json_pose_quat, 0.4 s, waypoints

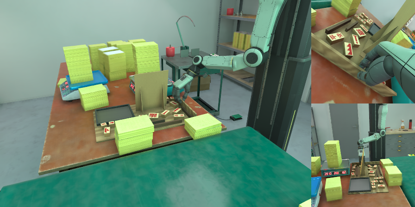R 293 -364 835, 1 0 -100, 97 -24 1, 3, tips 21 48 148, 29 70 150, 4 70 150, -16 69 146. Base. Camera 1106 619 1439, -47 -76 -44, -84 55 -4
{"arm": {"position": [0.293, -0.364, 0.835], "rotation": [0.005, 0.789, 0.615, 0.004], "gripper": 0.003, "thumb": [0.021, 0.048, 0.148], "index": [0.029, 0.070, 0.150], "middle": [0.004, 0.070, 0.150], "ring": [-0.016, 0.069, 0.146]}, "base": [0.000, 0.000, 0.000]}

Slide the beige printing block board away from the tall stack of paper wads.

{"arm": {"position": [0.213, -0.344, 0.835], "rotation": [-0.001, 0.790, 0.613, 0.000], "gripper": 0.000, "thumb": [0.023, 0.079, 0.133], "index": [0.026, 0.046, 0.140], "middle": [0.005, 0.058, 0.144], "ring": [-0.016, 0.062, 0.143]}, "base": [0.000, 0.000, 0.001]}
